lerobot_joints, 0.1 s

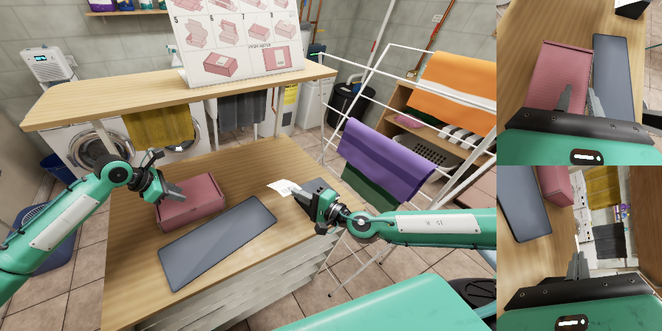R joints 45 84 -87 133 -55 -32 34, 489 -286 141, 87 44 -20, 21 3 98, 0. L joints 50 37 -51 105 76 -74 -23, 590 82 137, 14 -58 -80, -97 -24 0, 30. Torso joints 690. Base. Camera 134 -24 637, 71 -20 -67, -27 -96 0
{"right_j1.pos": 44.8, "right_j2.pos": 83.9, "right_j3.pos": -87.2, "right_j4.pos": 133.4, "right_j5.pos": -55.2, "right_j6.pos": -32.4, "right_j7.pos": 34.0, "right_grip.pos": 0, "left_j1.pos": 49.9, "left_j2.pos": 36.6, "left_j3.pos": -50.7, "left_j4.pos": 105.3, "left_j5.pos": 76.2, "left_j6.pos": -74.4, "left_j7.pos": -23.1, "left_grip.pos": 27, "t1.pos": 689.7, "forward.pos": 0.0, "left.pos": 0.0, "turn_left.pos": 0.0}

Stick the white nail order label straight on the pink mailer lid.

{"right_j1.pos": 50.9, "right_j2.pos": 76.4, "right_j3.pos": -91.9, "right_j4.pos": 133.9, "right_j5.pos": -45.2, "right_j6.pos": -37.1, "right_j7.pos": 23.1, "right_grip.pos": 0, "left_j1.pos": 50.7, "left_j2.pos": 38.7, "left_j3.pos": -47.8, "left_j4.pos": 99.1, "left_j5.pos": 82.2, "left_j6.pos": -74.5, "left_j7.pos": -32.3, "left_grip.pos": 27, "t1.pos": 687.3, "forward.pos": 0.0, "left.pos": -0.1, "turn_left.pos": 0.0}
